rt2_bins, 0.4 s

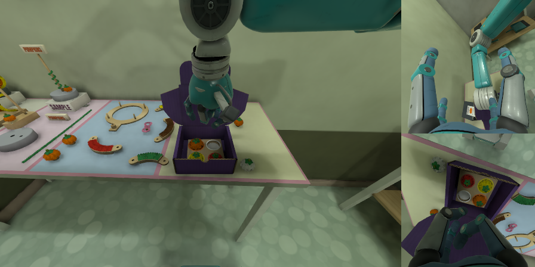R 426 -23 907, 20 -5 -98, 49 87 5, 45, tips 0 -10 123, -17 0 79, 0 48 123, -32 0 123. L 342 -7 1260, 26 -89 -38, -96 -28 1, 126, tips 0 73 123, 73 0 123, 0 -73 123, -73 0 123. Base. Head 0 40. Camera 161 0 1096, 76 0 -64, 0 -100 0

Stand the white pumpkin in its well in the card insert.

0 108 92 123 123 105 210 164 128 128 128 128 128 128 128 128 128 128 128 128 128 128 128 128 128 128 0 128 128 128 128 128 128 128 128 128 128 128 128 128 128 128 128 128
